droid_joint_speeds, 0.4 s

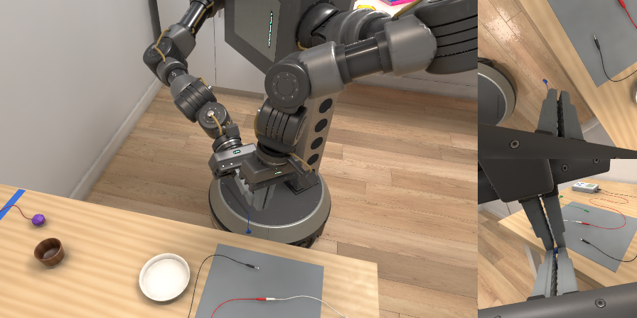R joints 65 -22 -84 72 -22 -17 -123, 401 414 73, 8 94 -34, 99 -2 16, 4. L joints -27 124 17 132 -57 4 58, 400 440 84, 17 3 -99, 99 -3 16, 4. Torso joints 586. Camera 690 799 682, -38 -59 -71, -85 53 2

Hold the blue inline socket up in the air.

[0.00, 0.00, 0.00, 0.00, 0.00, 0.00, 0.00, 1.00, 0.00, 0.01, 0.00, 0.01, 0.00, 0.00, 0.03, 0.82, 0.000]
